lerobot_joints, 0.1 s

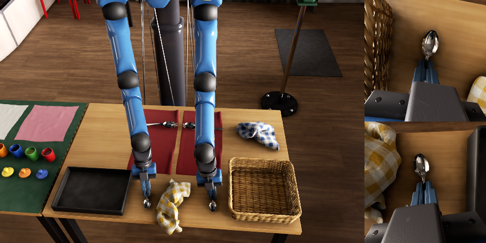R joints -20 55 31 -5 -60 11, 775 14 18, 45 8 -89, 18 -98 0, 5. L joints 3 60 23 -10 -72 1, 767 285 17, 19 17 -97, 4 -98 -17, 5. Torso joints 571. Base. Camera 1457 268 1156, -69 -9 -72, -10 99 -3
{"right_j1.pos": -19.5, "right_j2.pos": 54.7, "right_j3.pos": 31.5, "right_j4.pos": -4.8, "right_j5.pos": -59.5, "right_j6.pos": 10.7, "right_grip.pos": 5, "left_j1.pos": 2.7, "left_j2.pos": 60.3, "left_j3.pos": 22.9, "left_j4.pos": -10.0, "left_j5.pos": -71.6, "left_j6.pos": 0.8, "left_grip.pos": 5, "t1.pos": 571.3, "forward.pos": 0.0, "left.pos": 0.0, "turn_left.pos": 0.0}

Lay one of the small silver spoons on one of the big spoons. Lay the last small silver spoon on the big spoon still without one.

{"right_j1.pos": -19.5, "right_j2.pos": 54.6, "right_j3.pos": 31.7, "right_j4.pos": -4.8, "right_j5.pos": -59.7, "right_j6.pos": 10.7, "right_grip.pos": 0, "left_j1.pos": 2.7, "left_j2.pos": 60.2, "left_j3.pos": 23.1, "left_j4.pos": -10.0, "left_j5.pos": -71.8, "left_j6.pos": 0.8, "left_grip.pos": 0, "t1.pos": 572.0, "forward.pos": -0.1, "left.pos": -0.1, "turn_left.pos": 0.0}
